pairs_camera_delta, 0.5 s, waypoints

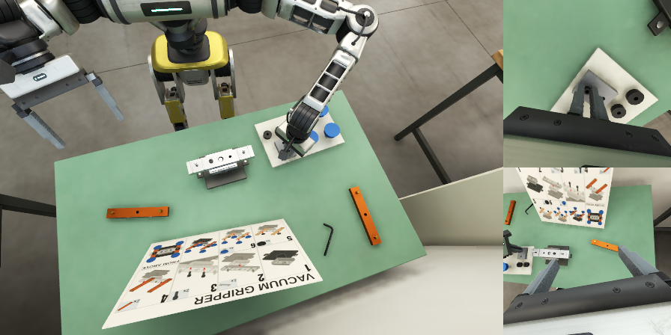R -321 -79 453, 28 73 63, -84 50 -20, 110. L 128 -58 786, -3 33 94, -71 -67 21, 12. Base. Camera 762, 4 -33 -94

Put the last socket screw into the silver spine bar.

L: position x=-21 y=-17 z=-65 rotation rx=+0.4 ry=-5.9 rz=-15.6 grip=-11 | base forward=+0 left=+0 turn_left=+0.0
